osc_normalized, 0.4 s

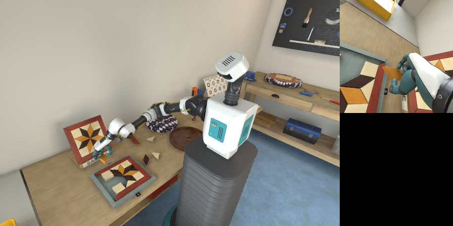R 450 -500 102, 0 0 -100, 96 -27 0, 21, tips 17 21 107, 17 70 108, 7 45 63, -10 43 56, -22 42 51. Base. Camera 781 324 884, -64 -60 -48, -71 70 7

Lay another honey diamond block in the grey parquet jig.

[-0.085, 0.574, -0.149, -0.001, -0.005, -0.084, 0.87, 0.000, 0.000, 0.000, 0.000, 0.000, 0.000, 0.000, 0.000, 0.000, 0.000, 0.000, 0.000, 0.000, 0.000, 0.000, 0.000, 0.000, 0.000]
